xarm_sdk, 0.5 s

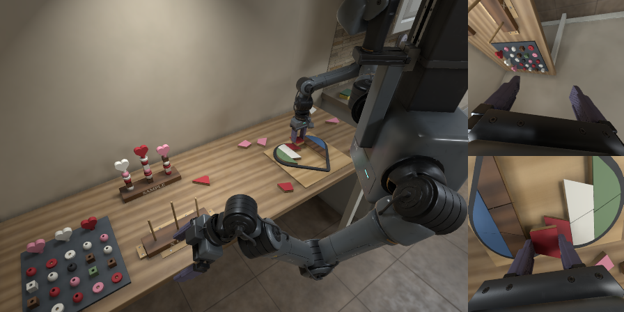R 206 -515 70, 0 0 -100, 82 58 0, 46. L 578 332 298, 70 11 -71, -27 95 -12, 94. Base. Camera 402 662 903, 9 -76 -64, -99 -11 -1
right.set_servo_cartesian([206.3, -514.8, 70.2, 179.9, 0.3, 125.4])
right.set_gripper_position(418)
left.set_servo_cartesian([578.2, 332.4, 298.4, -170.5, 43.9, -157.4])
left.set_gripper_position(850)
base.move(0.0, 0.0, 0.0)

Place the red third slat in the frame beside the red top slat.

right.set_servo_cartesian([189.4, -449.1, 62.7, 180.0, -0.4, 129.5])
right.set_gripper_position(345)
left.set_servo_cartesian([578.4, 332.3, 298.1, -170.5, 43.9, -157.4])
base.move(0.1, 0.2, 0.0)
